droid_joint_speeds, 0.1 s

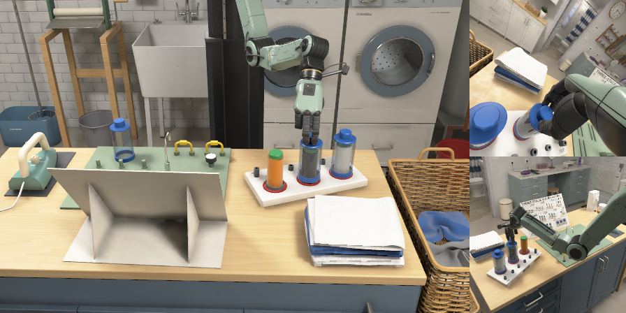R joints -24 23 91 -23 -85 38, 679 190 1049, 0 1 -100, 95 -31 0, 30, tips 19 31 148, 31 80 150, 7 79 150, -13 51 68. Torso joints 819. Camera 1926 -94 1725, -86 3 -51, 5 100 -2

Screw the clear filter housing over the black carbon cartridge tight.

[-0.20, 0.39, -0.61, -0.56, -0.64, 1.40, 0.87, 0.000, 0.000, 0.000, 0.000, 0.000, 0.000, 0.000, 0.000, 0.000, 0.000, 0.000, 0.000, 0.000]
